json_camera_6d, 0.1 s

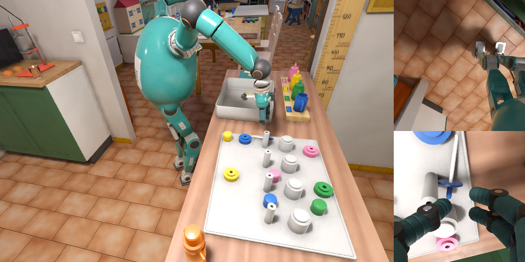R 285 -50 900, 27 71 65, 32 -70 63, 17, tips 0 -17 145, 12 18 146, -12 17 146. L 25 -763 1609, 7 79 60, 36 55 -76, 126, tips 0 75 145, 12 -74 147, -12 -74 147. Base. Camera 1475, -6 -79 -61
{"right": {"position": [0.285, -0.050, 0.900], "rotation": [-0.908, -0.043, 0.416, 0.324, -0.702, 0.634], "gripper": 0.017, "thumb": [0.000, -0.017, 0.145], "index": [0.012, 0.018, 0.146], "middle": [-0.012, 0.017, 0.146]}, "left": {"position": [0.025, -0.763, 1.609], "rotation": [0.930, -0.267, 0.251, 0.361, 0.545, -0.757], "gripper": 0.126, "thumb": [0.000, 0.075, 0.145], "index": [0.012, -0.074, 0.147], "middle": [-0.012, -0.074, 0.147]}, "base": [0.000, 0.000, 0.000]}

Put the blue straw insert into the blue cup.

{"right": {"position": [0.282, -0.042, 0.911], "rotation": [-0.812, -0.090, 0.576, 0.464, -0.698, 0.546], "gripper": 0.022, "thumb": [0.000, -0.020, 0.146], "index": [0.012, 0.019, 0.147], "middle": [-0.012, 0.019, 0.147]}, "left": {"position": [0.026, -0.763, 1.609], "rotation": [0.930, -0.267, 0.251, 0.361, 0.545, -0.757], "gripper": 0.126, "thumb": [0.000, 0.075, 0.145], "index": [0.012, -0.074, 0.147], "middle": [-0.012, -0.074, 0.147]}, "base": [0.000, 0.000, 0.000]}
